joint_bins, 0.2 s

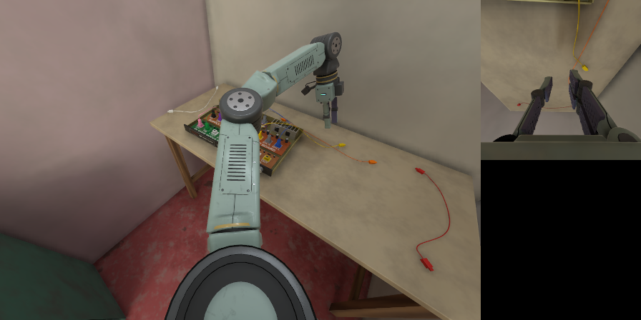R joints -5 102 86 54 60 92 -108, 782 -332 156, -21 -33 -92, 83 -56 1, 30. Torso joints 620. Base. Camera 235 0 547, 67 0 -75, 0 -100 0

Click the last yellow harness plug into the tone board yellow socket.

131 123 131 141 138 84 56 64 127 128 128 128
